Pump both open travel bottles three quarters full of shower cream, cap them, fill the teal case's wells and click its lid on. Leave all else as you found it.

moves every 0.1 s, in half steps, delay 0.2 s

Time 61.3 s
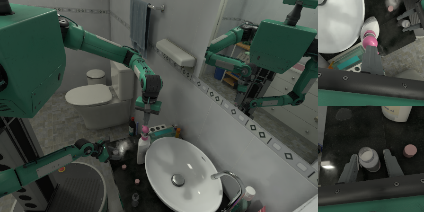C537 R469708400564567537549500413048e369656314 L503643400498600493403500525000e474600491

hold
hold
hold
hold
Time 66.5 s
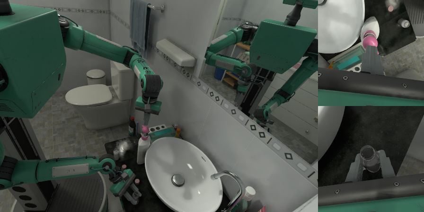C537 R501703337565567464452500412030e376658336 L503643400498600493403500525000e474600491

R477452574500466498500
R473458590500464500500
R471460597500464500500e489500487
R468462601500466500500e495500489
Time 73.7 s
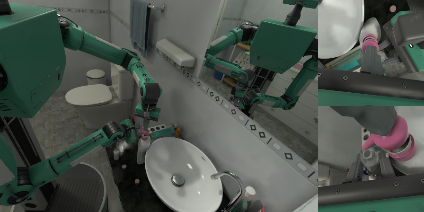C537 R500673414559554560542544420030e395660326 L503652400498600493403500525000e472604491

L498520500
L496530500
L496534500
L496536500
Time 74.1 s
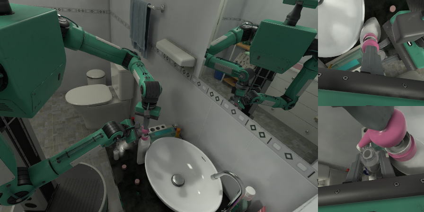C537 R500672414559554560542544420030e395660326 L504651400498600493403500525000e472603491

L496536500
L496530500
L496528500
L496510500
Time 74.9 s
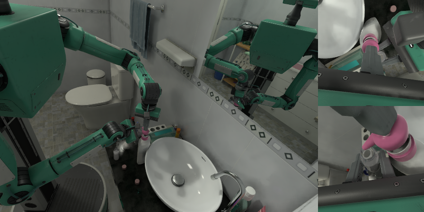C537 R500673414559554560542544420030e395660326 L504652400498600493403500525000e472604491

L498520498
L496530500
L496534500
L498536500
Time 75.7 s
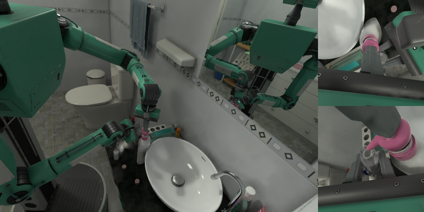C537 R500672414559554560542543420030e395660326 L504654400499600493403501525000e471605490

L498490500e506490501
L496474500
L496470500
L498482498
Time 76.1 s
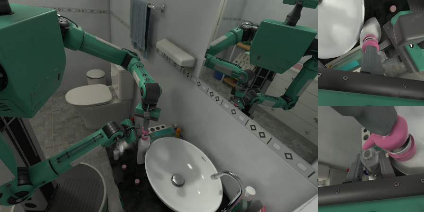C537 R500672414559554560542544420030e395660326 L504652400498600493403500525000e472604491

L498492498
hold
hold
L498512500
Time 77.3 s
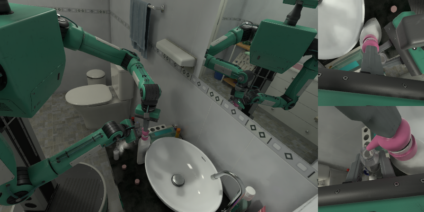C537 R500672414559554560542543420030e395660326 L504654400499600493403501525000e472604490

L498490500
L498474500
L496472500
L496496500
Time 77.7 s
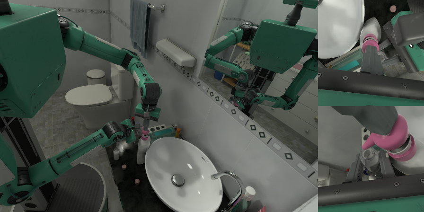C537 R500673414559554560542544420030e395660326 L504652400498600493403500525000e472604490

L498522500
L498532500
L498534500
L498536500
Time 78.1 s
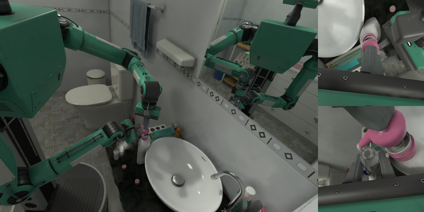C537 R500672414559554560542544420030e395660326 L503651400498600493403500525000e472603491

L498536500
L498530500
L498528500
L498510500
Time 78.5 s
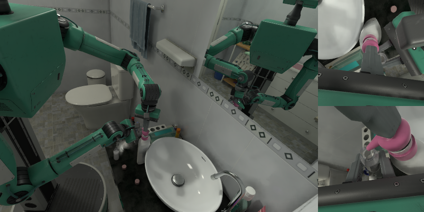C537 R500672414559554560542543420030e395660326 L503654400499600492403501525000e472604490

L498490500
L498474500
L498472500
L498496500
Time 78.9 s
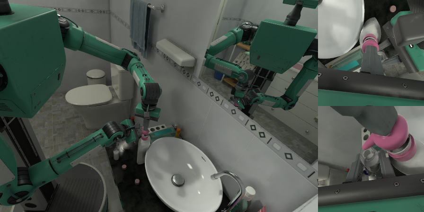C537 R500673414559554560542544420030e395660326 L504652400498600493403500525000e472604490

L498520500
L496530500
L496534500
L496536500
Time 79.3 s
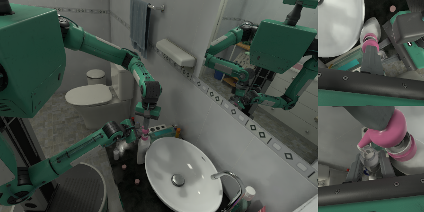C537 R500672414559554560542544420030e395660326 L504652400498600493403500525000e472604490

L496536500
L496532500
L496528500
L496510500
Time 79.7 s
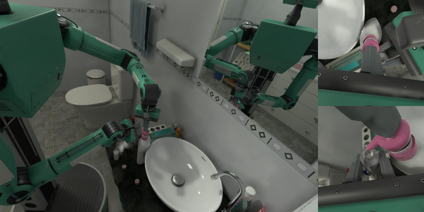C537 R500672414559554560542543420030e395660326 L504654400499600492403501525000e471605490

L496490500e506490501
L496474500
L496472500
L496496500
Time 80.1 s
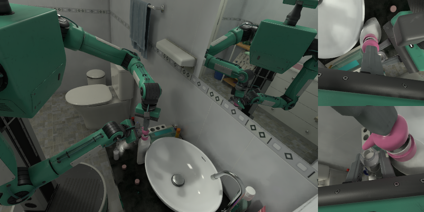C537 R500673414559554560542544420030e395660326 L504652400498600493403500525000e472604490

L496520500
L498530500
L498536500
L498536500
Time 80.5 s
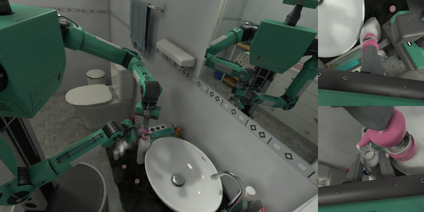C537 R500672414559554560542544420030e395660326 L503651400498600493403500525000e473603491

L498536500
L498530500
L498528500
L498510500
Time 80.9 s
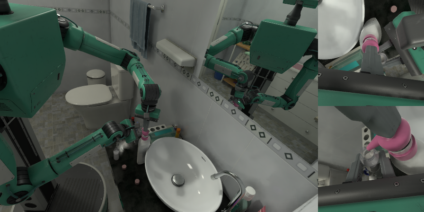C537 R500672414559554560542543420030e395660326 L504654400499600492403501525000e472604491

L498490500
L498474500
L498470500
L498480500
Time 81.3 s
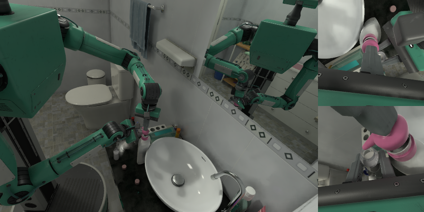C537 R500673414559554560542544420030e395660326 L504652400498600493403500525000e472604490

hold
hold
hold
hold
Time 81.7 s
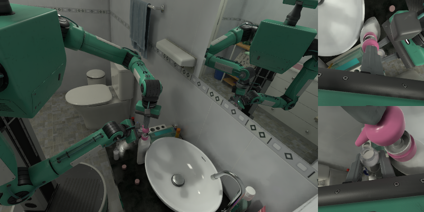C537 R500672414559554560542544420030e395660326 L504649400498600493403500525000e473602491

hold
hold
hold
hold
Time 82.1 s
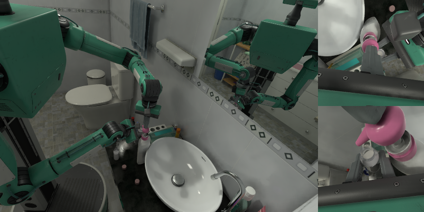C537 R500672414559554560542544420030e395660326 L504649400498600493403500525000e473602491

hold
hold
hold
hold
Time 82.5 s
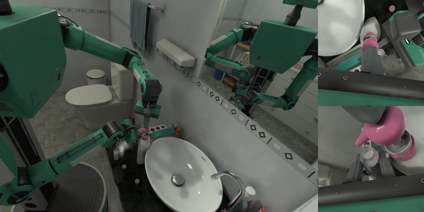C537 R500672414559554560542544420030e395660326 L504649400498600493403500525000e473602491

hold
R485502508 L498488498
R470508515498498498500 L498478498
R452514513495490495500 L496472498
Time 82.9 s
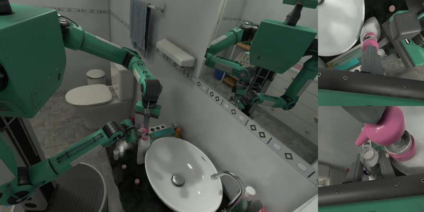C537 R500672414559554560542543420030e395660326 L504649400498600493403500525000e473602491

R445520502489482493500 L496474500
R444528477485476490500
R451530452483474488500 L500494498
R458532425483470488500
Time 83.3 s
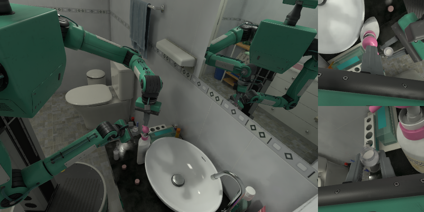C537 R491676416556555562550537422030e391660323 L503643400498600493403500525000e474600491

R466534409481468488500 L498498498
R476536398481470488500
R486534396481472488500
R496532397483472488500
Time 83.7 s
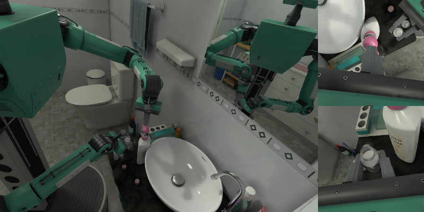C537 R483683401547559565568522431030e394657299 L503643400498600493403500525000e474600491

R506532398483474488500
R512538401483474490500
R515542407485476490500
R515552425489484493500
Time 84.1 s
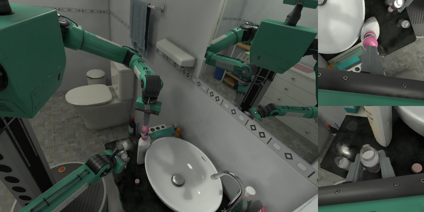C537 R483690379540563566582508443030e403645273 L503643399498600493403500525000e474600491

R510560445493490495500
R503554470496494498500
R502544486
R498534498
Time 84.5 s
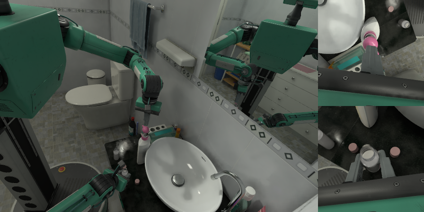C537 R486701365535566566588500453030e412634260 L503643399498600493403500525000e474600491

R498526502500500500518
R498514502
hold
hold
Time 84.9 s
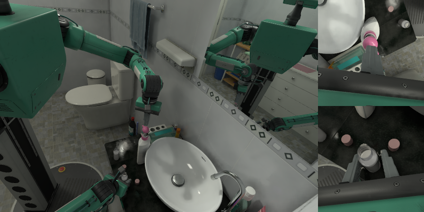C537 R486708364535566566588500453047e414634260 L503643399498600493403500525000e474600491

hold
hold
hold
hold
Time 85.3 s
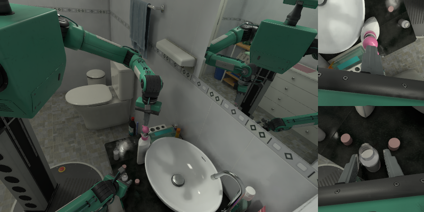C537 R486708364535566566588500453048e414634260 L503643399498600493403500525000e474600491

R498498504 L498498504
hold
hold
hold
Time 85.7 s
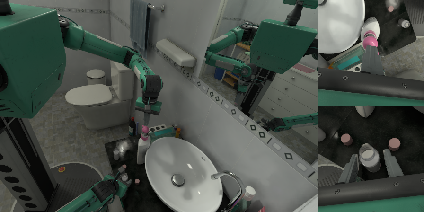C537 R486708364535566566588500453048e414635261 L503643400498600493403500525000e474600491

hold
hold
hold
hold
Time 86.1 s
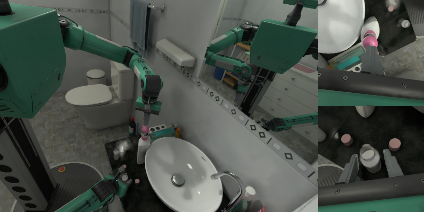C537 R486708364535566566588500453048e414635261 L503643400498600493403500525000e474600491

R493486489 L484502486494492497500
R485472474498498500500 L467508472487482492500
R478460461494494497500 L447518454477470489500
R479454459489486493500 L436526442471462487510
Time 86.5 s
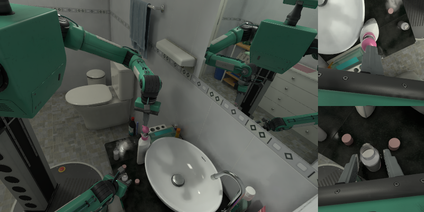C537 R485707363535567566588500453048e414634260 L502644398499600491402501522000e474600491

R486460466477472487500 L433540440468458484509
R495468473468458482500 L434552442466456482519
R502474482460448479500 L438564448464456482500
R507474489458442477497 L441568455464456482516
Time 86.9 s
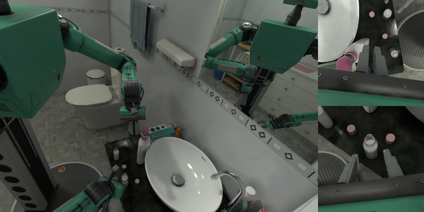C537 R482698354529574561595487472048e417623250 L488652385517594470402514489016e463617492

R513476495459440475500 L446572461462456481500
R516480498461438475500 L450574466462458479514
R520484504462436477500 L455578471462458479500
R521486507462436479497 L463580476462458479506
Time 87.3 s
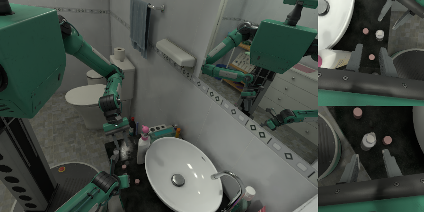C537 R485693353519586548593469519045e430617250 L477667376540580455413518455046e441636492

R523490513464434480500 L472580481462458479500e359564482
R524496515466434480500 L480580484462460479500e361554470
R526500519466432482500 L494578483462462479500e366546456
R526504521466432484500 L504574482464466480500e378540441
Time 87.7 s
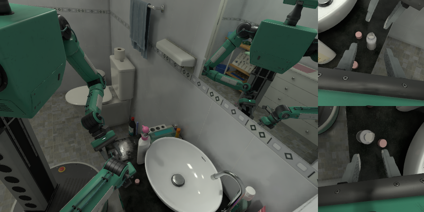C537 R489691354513593534572467562042e441614254 L471681371561563451430513430052e420647489

R525512525467432486500 L512558485472474485500e412528441
R525522527469430488500 L515542490479482490500e445518451
R525534527471432491500 L513522495489490495500
R523542527471436493500 L504508500496496498500
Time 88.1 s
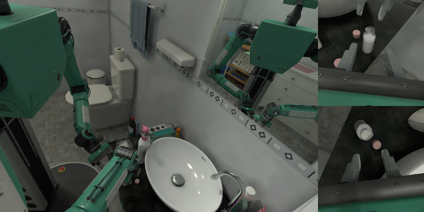C537 R494693359511598517529480594042e455613265 L472694367578543454448502414052e395655479

R518540522477450493500
R510530515484466496500
R505516505492482497500
L498500500
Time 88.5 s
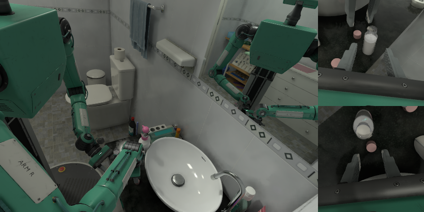C537 R499701364511599503489498599042e466613278 L474696367580540455451500413052e392656475

R498500500
hold
R498500502 L502500500
R500510504 L515504492
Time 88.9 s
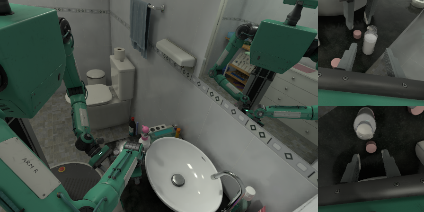C537 R500703364512599502483500599042e468613281 L474696367580540455451500413052e392656475

R502524504 L532510484
R502538504 L543518477
R500542502 L545526475
R498538500 L541526479
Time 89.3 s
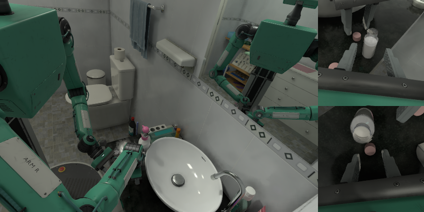C537 R500707365512599502483500599042e467614282 L478698365580540455451500413052e394657473

R498528500 L532520482e531502473
R498514502 L517512490
hold
hold
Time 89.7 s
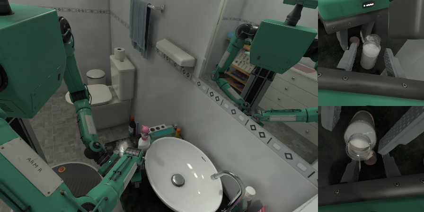C537 R500714365512599502484500599042e466618285 L486703360580540455451500413052e400658466

R498498500500500500474 L498498502500500500471
hold
hold
hold
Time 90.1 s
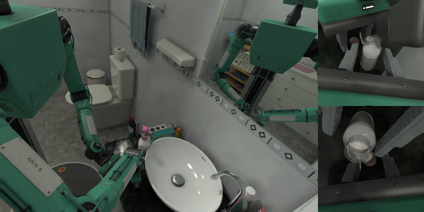C537 R500714365512599502484500599029e466618285 L487703360580540455451500413037e401658465

hold
L498498500500500500491
R498498502500500500490
hold
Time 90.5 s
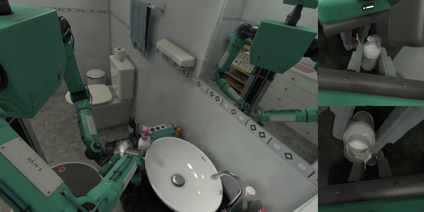C537 R500714365512599502484500599023e466618285 L487703360580540455451500413029e401658465

hold
hold
R500498500
hold
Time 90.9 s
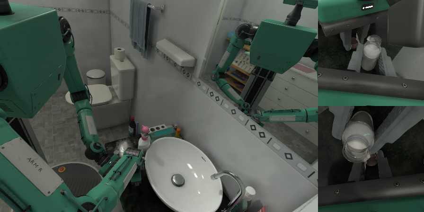C537 R500714365512599502484500599023e466618285 L487703360580541455451500413029e401658465

hold
hold
R498478500
R496456502500496500500
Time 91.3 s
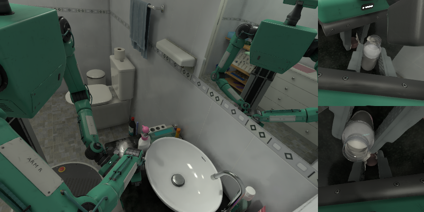C537 R500714365512599502484500599023e466618285 L487703360580541455451500413029e401658465

R494428503502484498500
R489410505504468496500
R482408502506452497500
R473420503504440496500
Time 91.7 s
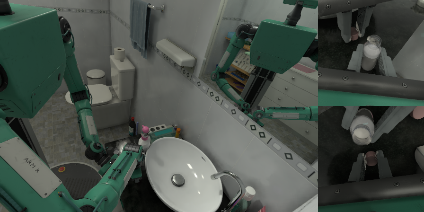C537 R499704365513599504476499597023e467614282 L487703360580541455451500413029e401658465

R464438500502430496500
R456454497500426496500
R453478490496432500500
R455498489494444501500
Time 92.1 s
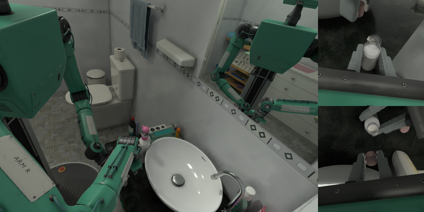C537 R494689365512599512436498577023e470603274 L487703360580541455451500413029e401658465

R463516486494460503500
R471524489494474503500
R483516494496488502500
R492506499
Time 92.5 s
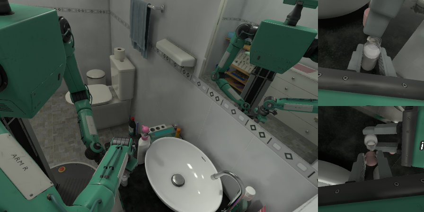C537 R485689363506599512413500549023e470598271 L487703360580541455451500413029e401658465

hold
hold
hold
hold
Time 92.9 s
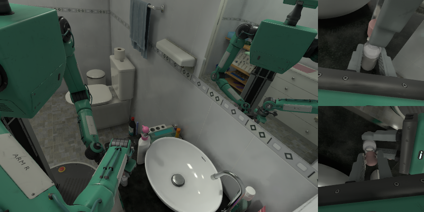C537 R484691362506599511411500546023e470599272 L487703360580541455451500413029e401658465

hold
R500500500
R500504498
R500508498
